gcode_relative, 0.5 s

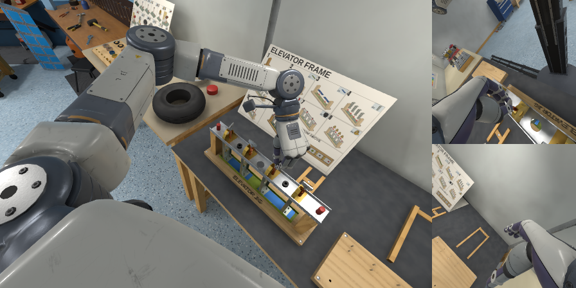R 392 -470 557, 0 0 -100, 100 0 0, 96, tips 15 -12 123, 21 106 124, 4 106 125, -13 107 122, -28 104 102. L 471 56 227, 1 0 -100, 64 77 0, 0, tips 21 -41 124, 24 -58 126, 8 -48 123, -10 -43 56, -22 -42 51. Base. Camera 113 42 705, 51 34 -79, 56 -83 0

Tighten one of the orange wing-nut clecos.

T2 G91 G1 X-0.1 Y-0.8 Z0.1 A0.0 B-0.4 C-9.7 S0.0
T2 M100 (thumb) -0.8 0.0 -1.0
T2 M100 (middle) -0.8 -0.9 1.0
